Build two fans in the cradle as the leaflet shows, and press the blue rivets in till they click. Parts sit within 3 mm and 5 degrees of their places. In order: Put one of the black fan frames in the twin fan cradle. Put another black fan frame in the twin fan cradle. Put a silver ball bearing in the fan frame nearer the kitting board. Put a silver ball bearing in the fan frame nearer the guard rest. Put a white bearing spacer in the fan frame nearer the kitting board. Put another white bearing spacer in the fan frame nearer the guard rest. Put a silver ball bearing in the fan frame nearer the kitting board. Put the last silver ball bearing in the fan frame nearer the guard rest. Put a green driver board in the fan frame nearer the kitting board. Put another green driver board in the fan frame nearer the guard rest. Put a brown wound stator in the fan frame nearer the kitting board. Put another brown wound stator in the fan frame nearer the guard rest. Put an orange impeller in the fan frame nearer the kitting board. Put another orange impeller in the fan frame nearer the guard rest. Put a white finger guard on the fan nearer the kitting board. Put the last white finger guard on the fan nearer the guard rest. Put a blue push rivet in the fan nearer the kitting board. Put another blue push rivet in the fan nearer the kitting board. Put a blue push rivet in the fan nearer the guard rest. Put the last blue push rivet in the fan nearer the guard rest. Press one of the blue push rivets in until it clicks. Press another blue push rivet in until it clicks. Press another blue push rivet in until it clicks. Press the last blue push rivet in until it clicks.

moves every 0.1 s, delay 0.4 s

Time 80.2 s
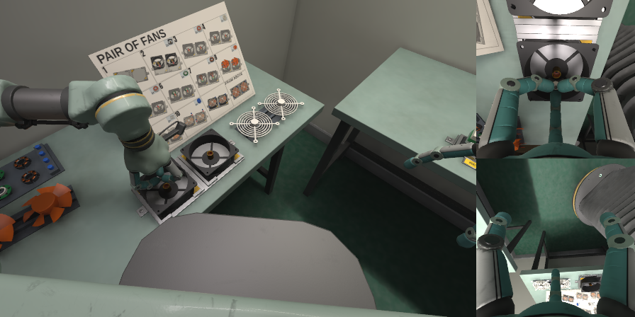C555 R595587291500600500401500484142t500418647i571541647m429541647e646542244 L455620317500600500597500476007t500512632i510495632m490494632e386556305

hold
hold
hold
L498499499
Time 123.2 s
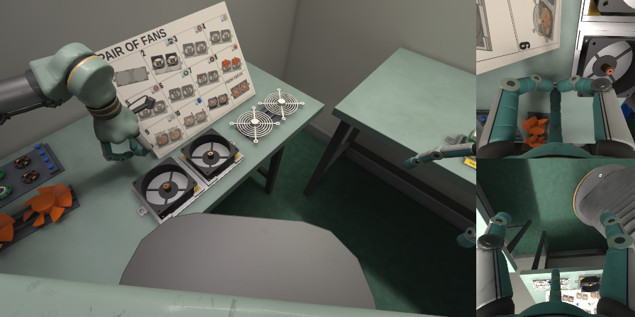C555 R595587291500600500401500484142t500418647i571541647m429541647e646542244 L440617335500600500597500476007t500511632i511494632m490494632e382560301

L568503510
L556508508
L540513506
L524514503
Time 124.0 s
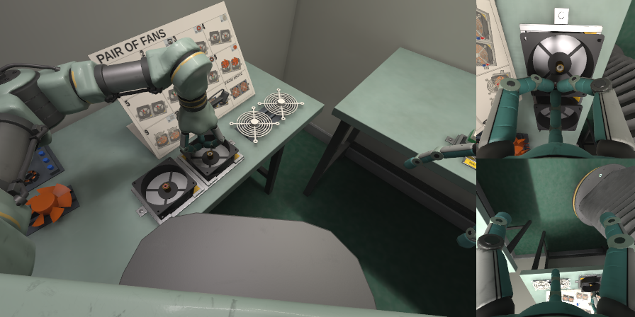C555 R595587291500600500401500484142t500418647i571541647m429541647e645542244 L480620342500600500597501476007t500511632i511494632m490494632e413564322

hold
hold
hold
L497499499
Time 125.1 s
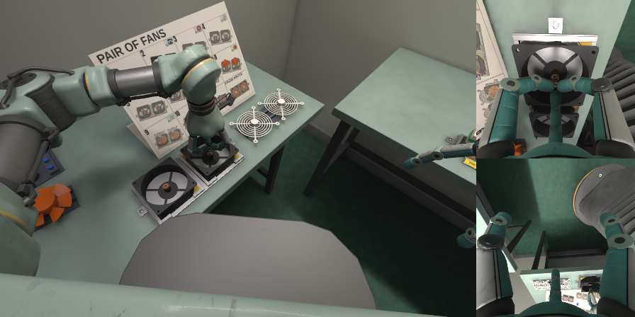C555 R595587291500600500401500484142t500418647i571541647m429541647e646542244 L481622343500600501597500476007t500511632i511494632m490494632e414565322

L498514499
L499511499
L499508499
L500505499
L499504499
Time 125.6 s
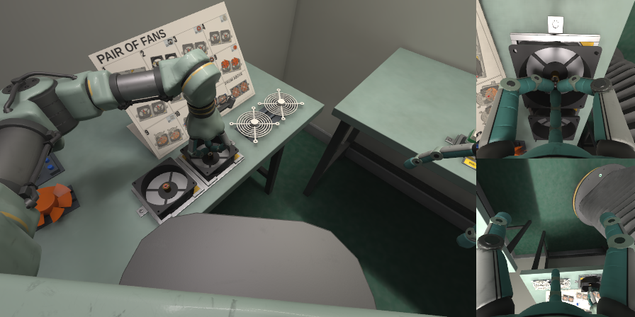C555 R595587291500600500401500484142t500418647i571541647m429541647e646542244 L481625342500600500597500476007t500511632i511494632m490494632e414569321

hold
L499501499
hold
hold
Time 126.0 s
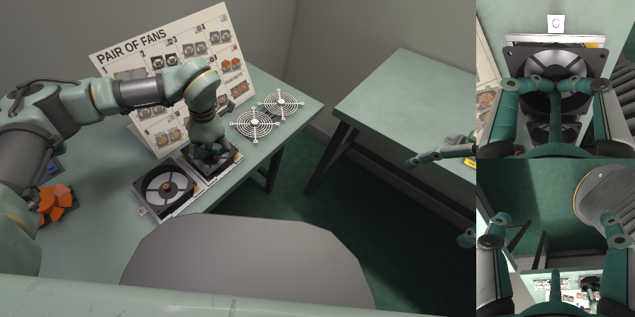C555 R595587291500600500401500484142t500418647i571541647m429541647e646542244 L481628343500600501597500476007t500511632i511494632m490494632e414570321

Lt500496498i496503498m504503498
Lt500501500i499500500m501500500
Lt500502500i501499500m499499500
Lt500503500i503498500m497498500
Lt500504500i504498500m496498500
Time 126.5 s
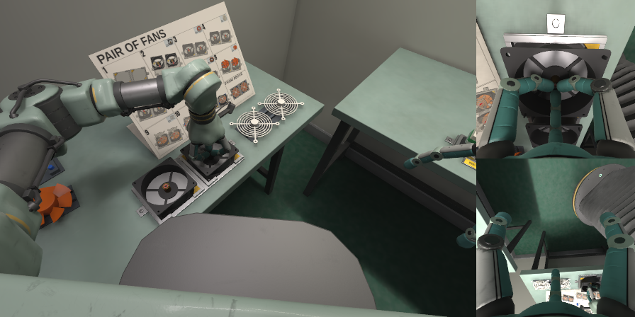C555 R595587291500600500401500484142t500418647i571541647m429541647e646542244 L481628343500600501597500476007t500511632i511494632m490494632e414570321

Lt500506500i505497500m495497500
Lt500506500
Lt500503500m497498500
hold
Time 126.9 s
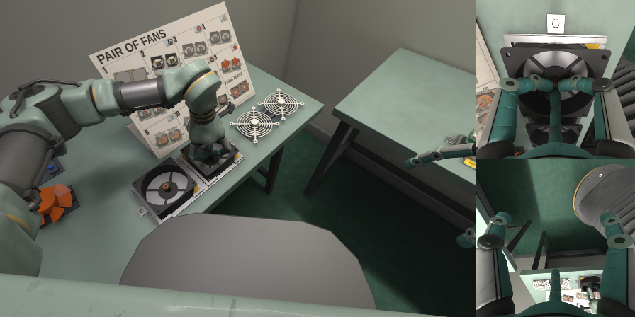C555 R595587291500600500401500484142t500418647i571541647m429541647e646542244 L481628342500600501597500476013t500515632i513493632m488493632e414570321

hold
hold
hold
L499490499t500505500i504497500m496498500
L499480499499499500500
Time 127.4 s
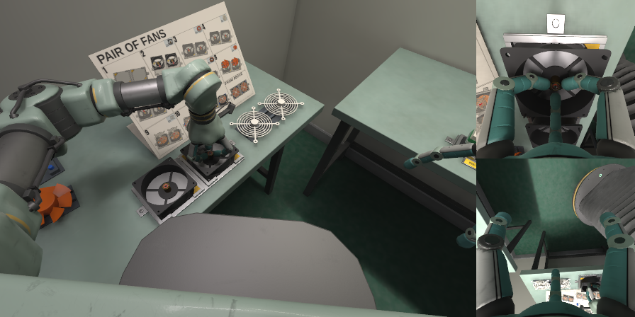C555 R595587291500600500401500484142t500418647i571541647m429541647e646542244 L481628342500600501597500476021t500519632i516491632m484491632e414570321

L498464499
L495453498500498500500
L479453495500497500500
L461459491500497500500
L442473487500496500500e451487477
L432485485500496500500e442494468
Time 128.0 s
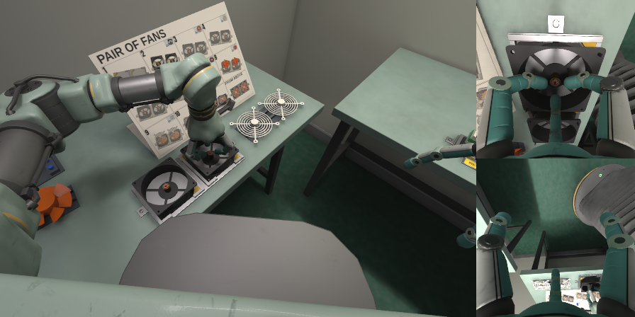C555 R595587291500600500401500484142t500418647i571541647m429541647e646542244 L481621342500600500597500477030t500524632i520488632m480489632e414565322

L427494483500496500500
L426497483500496500500
L426499483
L427499483500497500500
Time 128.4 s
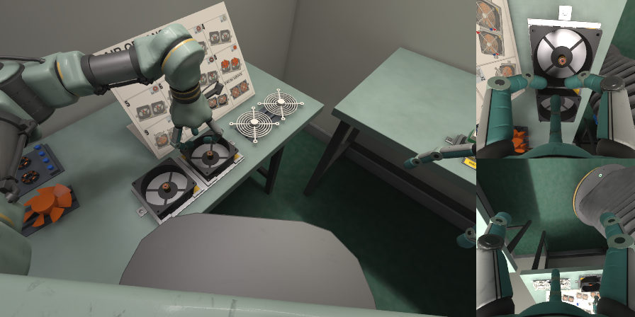C555 R595587291500600500401500484142t500418647i571541647m429541647e645542244 L470611340500600500598500480031t500524632i520488632m480489632e401559316

L426499483500496500500
L427499483500496500500
L426499484500496500500
L427499484499496500500
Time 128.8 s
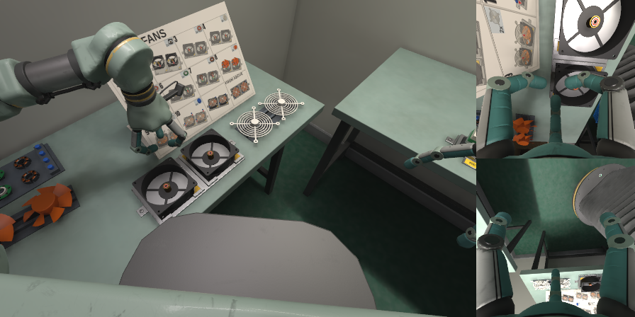C555 R595587291500600500401500484142t500418647i571541647m429541647e646542244 L448610335500600501599500484031t500524632i520488632m480489632e383557302

L426499483499496501500
L426499483500496501500
L426499483500496501500
L427499483500496500500
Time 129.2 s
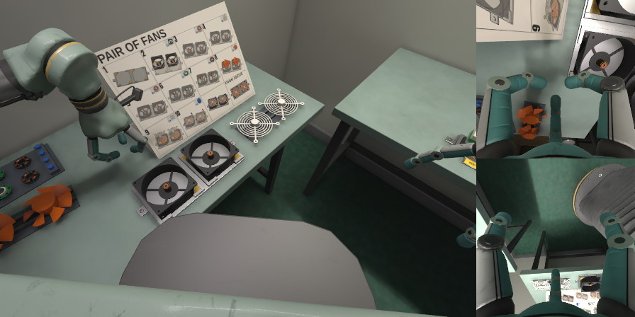C555 R596587291500600500401500484142t500418647i571541647m429541647e646542244 L423610330501600500599500488031t500524632i520488632m480489632e369555285

L427498483500497500500
L427498483500497500500
L427498484500497501500
L427499483500496501500
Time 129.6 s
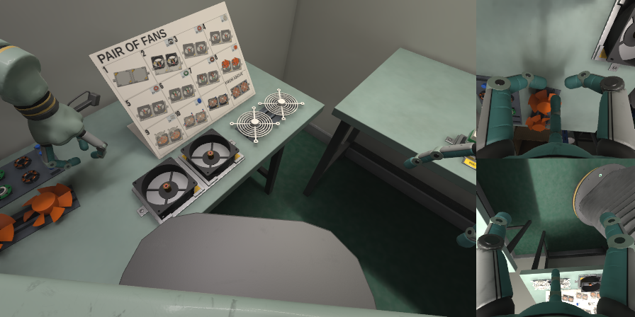C555 R596587291500600500401500484142t500418647i571541647m429541647e646542244 L404610326500600500600500492031t500524632i520488632m480489632e361552267

L427499483500496501500
L426500483500496500500
L427504483500496500500
L431511484501496500500
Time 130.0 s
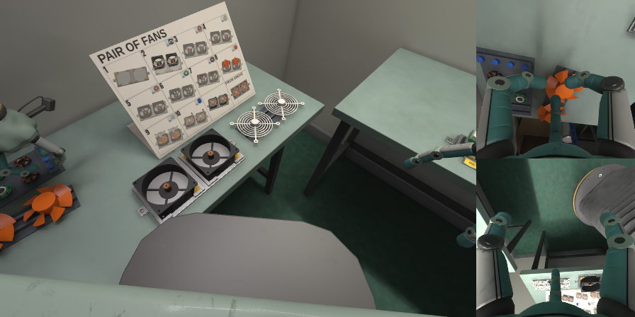C555 R596587291500600500401500484142t500418647i571541647m429541647e646542244 L379610321500600500600500496031t500524632i520488632m480489632e358550254

L445524487
L462534491500497501500
L479537494500497501500
L491532497
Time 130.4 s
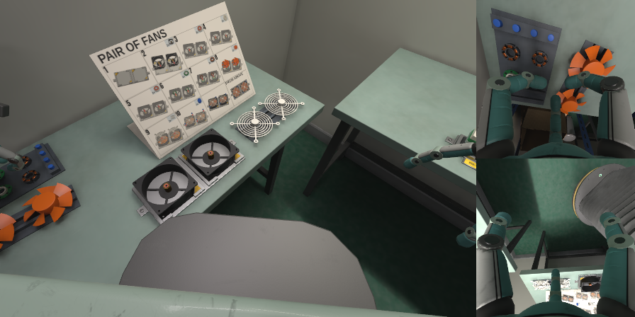C555 R596587291500600500401500484142t500418647i571541647m429541647e646542244 L359611317501600500600499500031t500524632i520488632m480489632e357548246

L497521498
hold
hold
hold
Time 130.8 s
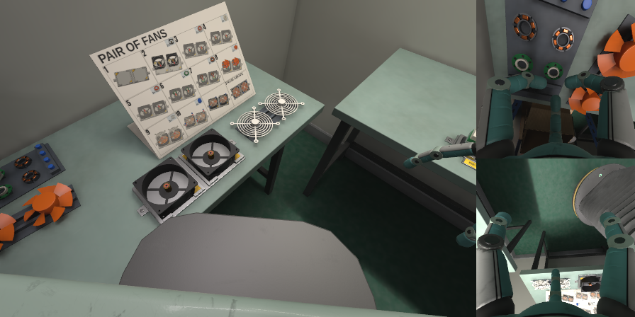C555 R596587291500600500401500484142t500418647i571541647m429541647e646542244 L347621314500600500600500503031t500524632i520488632m480489632e357549246

hold
hold
hold
L501498499
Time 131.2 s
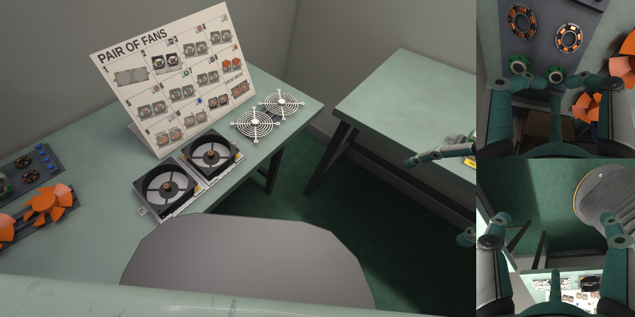C555 R596587291500600500401500484142t500418647i571541647m429541647e646542244 L347625314500600500600500504031t500524632i520488632m480489632e357549246

L502498499
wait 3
L501504499500499500500
L501510499
L501516499
L501517499
L500515499
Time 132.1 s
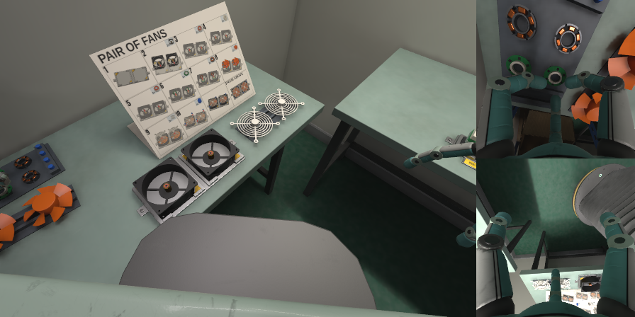C555 R596587291500600500401500484142t500418647i571541647m429541647e646542244 L347625314500600500600500504031t500524632i520488632m480489632e357549246

L501512499
hold
hold
hold
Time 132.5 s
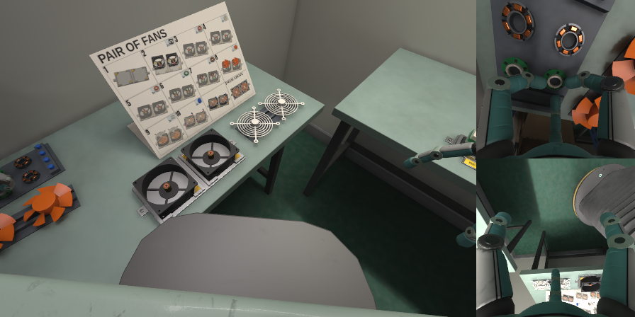C555 R596587291500600500401500484142t500418647i571541647m429541647e646542244 L347629314500600500600500505031t500524632i520488632m480489632e357550247

hold
Lt500495500i497502500m503502500
Lt500494500i496503500m504502500
hold
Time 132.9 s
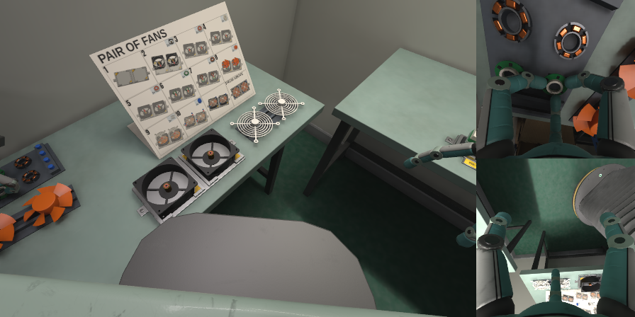C555 R596587291500600500401500484142t500418647i571541647m429541647e646542244 L347632314500600500600500505031t500524632i520488632m480489632e357550248

Lt500496500i496502500m504502500
Lt500500501i500500501m504502500
Lt500501500i498501499m502501499
Lt500499498i495503497m504503497
Lt500496496i492504494m506504495
